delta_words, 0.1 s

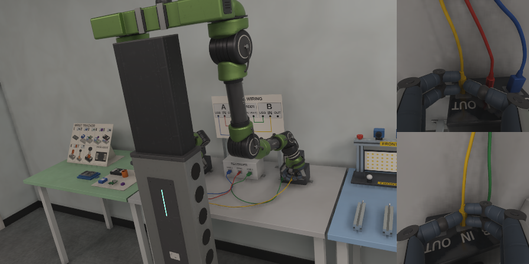R 354 790 1532, -15 95 29, -88 -26 40, 2, tips 0 -9 126, 12 10 130, -12 10 131. L -111 791 1802, 5 99 15, -79 -5 61, 3, tips 0 9 126, 12 -11 130, -12 -10 131. Base. Camera 1576, -4 29 95, 99 15 0

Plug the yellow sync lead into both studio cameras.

R right 5 up 2 away 10 tipaway 0 close 2t500517486i500482488m500481487 L right 7 up 2 away 12 tipaway 1 close 3t500482487i500517489m500518488 B500500500
